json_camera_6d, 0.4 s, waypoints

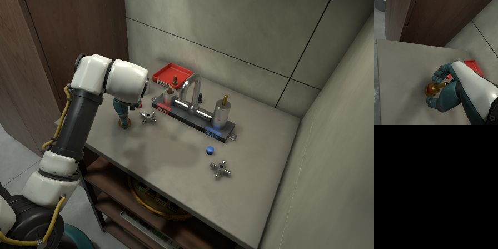R -182 -19 655, -12 71 70, -27 -70 66, 41, tips 15 19 124, 24 75 125, 6 75 125, -10 40 62, -22 40 56. Base. Camera 500, 11 -71 -70
{"arm": {"position": [-0.182, -0.019, 0.655], "rotation": [-0.956, 0.111, -0.272, -0.269, -0.700, 0.662], "gripper": 0.041, "thumb": [0.015, 0.019, 0.124], "index": [0.024, 0.075, 0.125], "middle": [0.006, 0.075, 0.125], "ring": [-0.010, 0.040, 0.062], "little": [-0.022, 0.040, 0.056]}, "base": [0.000, 0.000, 0.000]}

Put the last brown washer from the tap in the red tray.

{"arm": {"position": [-0.172, -0.077, 0.599], "rotation": [-0.956, 0.111, -0.272, -0.269, -0.700, 0.661], "gripper": 0.041, "thumb": [0.014, 0.018, 0.124], "index": [0.024, 0.075, 0.125], "middle": [0.006, 0.075, 0.125], "ring": [-0.010, 0.040, 0.066], "little": [-0.021, 0.040, 0.059]}, "base": [0.000, 0.000, 0.000]}
